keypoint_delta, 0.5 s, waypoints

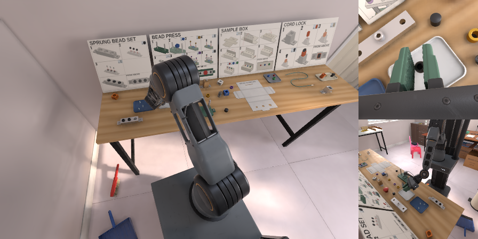R -72 631 635, 23 57 79, 96 -1 -27, 15. Camera 703, 0 81 58, 100 0 0

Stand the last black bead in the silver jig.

R394492384429501493420502518
